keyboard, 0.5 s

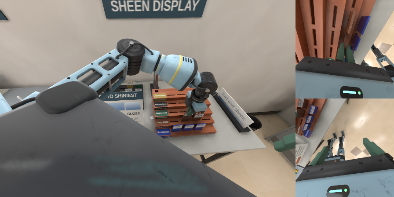R 363 245 42, 0 100 0, 84 0 -54, 110. L 229 455 311, -1 100 0, 9 0 -100, 5. Base. Head 33 47. Camera 589, 0 73 68, 100 0 0

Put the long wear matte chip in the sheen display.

L> d1 f8 s1 x5
